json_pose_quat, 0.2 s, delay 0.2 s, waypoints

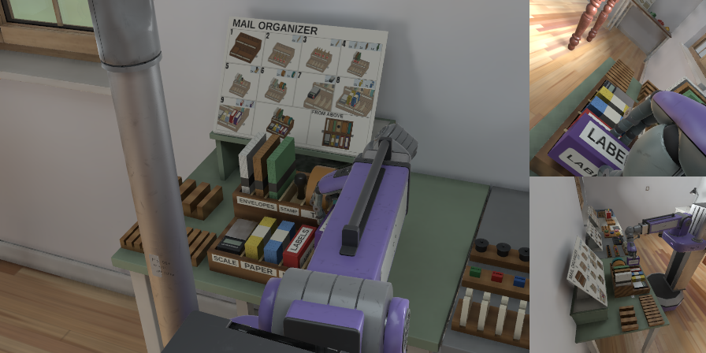R 543 184 943, -1 6 -100, -1 100 6, 29, tips 15 25 122, 23 70 123, 6 69 123, -8 28 64, -17 31 56. Base. Camera -569 -230 1822, 75 38 -54, 41 -91 -7
{"arm": {"position": [0.543, 0.184, 0.943], "rotation": [0.002, 0.003, -0.999, -0.032], "gripper": 0.029, "thumb": [0.015, 0.025, 0.122], "index": [0.023, 0.070, 0.123], "middle": [0.006, 0.069, 0.123], "ring": [-0.008, 0.028, 0.064], "little": [-0.017, 0.031, 0.056]}, "base": [0.000, 0.000, 0.000]}

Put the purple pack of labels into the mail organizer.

{"arm": {"position": [0.546, 0.205, 0.921], "rotation": [0.001, 0.002, -0.999, -0.037], "gripper": 0.016, "thumb": [0.017, 0.048, 0.114], "index": [0.022, 0.059, 0.121], "middle": [0.006, 0.055, 0.118], "ring": [-0.008, 0.028, 0.063], "little": [-0.016, 0.031, 0.058]}, "base": [0.000, -0.001, 0.000]}
